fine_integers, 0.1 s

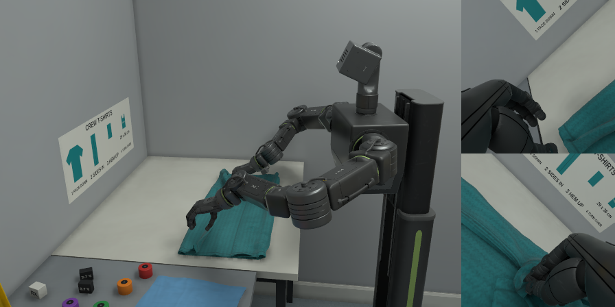R 460 -253 44, 23 -4 -97, 96 -17 23, 0, tips 13 36 104, 18 44 106, 4 39 105, -10 38 102, -24 40 92. L 573 141 101, 24 -4 -97, -96 16 -25, 30, tips 13 -18 104, 18 -60 106, 3 -61 105, -11 -61 103, -23 -63 92. Base. Camera 456 1356 775, 1 -94 -34, -100 -1 -3
46029,-25253,4367,22603,19023,2190,0,1312,3618,10396,1841,4404,10610,398,3850,10495,-1021,3774,10248,-2359,3974,9179,57289,14135,10107,-19181,22647,-2878,2999,1264,-1782,10427,1789,-6019,10563,328,-6063,10510,-1079,-6131,10254,-2318,-6263,9169,0,0,0

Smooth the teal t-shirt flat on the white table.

45809,-25277,3689,22467,19053,2387,0,1710,6697,8518,1536,2169,9499,421,2941,9943,-1021,3768,10248,-2349,3970,9179,57297,14120,10102,-19171,22641,-2860,2985,1294,-1799,10400,1792,-6013,10565,325,-6059,10513,-1115,-6077,10277,-2309,-6269,9166,-9,14,2
